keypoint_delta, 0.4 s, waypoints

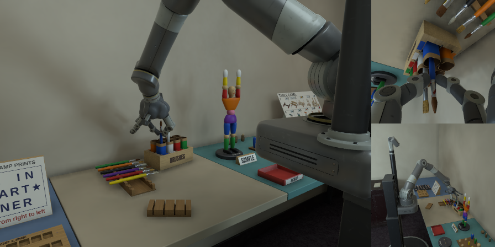R -102 246 1048, 11 83 54, -93 -10 34, 8, tips 0 -17 176, 30 114 166, 0 14 178, -30 119 162. Base. Camera 403, 0 20 98, 100 0 0

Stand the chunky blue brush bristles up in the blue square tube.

R500508500492499503506500498t500501500i500505495m500497499r500502498 B500500500
